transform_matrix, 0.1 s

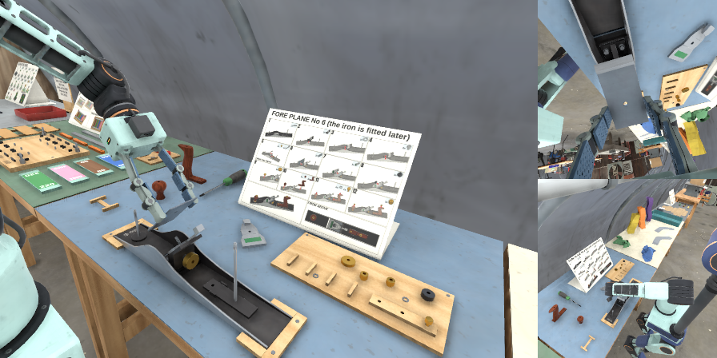R 328 43 153, 0 -70 -71, 100 0 0, 59. Base. Camera 43 -379 423, 74 53 -41, 59 -80 4
matrix: -0.002 1.000 -0.003 0.328 0.715 -0.001 -0.700 0.043 -0.700 -0.004 -0.715 0.153; gripper: 0.059
base: 0.000 0.000 0.000

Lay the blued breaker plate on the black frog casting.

matrix: -0.002 1.000 -0.002 0.328 0.718 0.000 -0.696 0.048 -0.696 -0.003 -0.718 0.127; gripper: 0.050
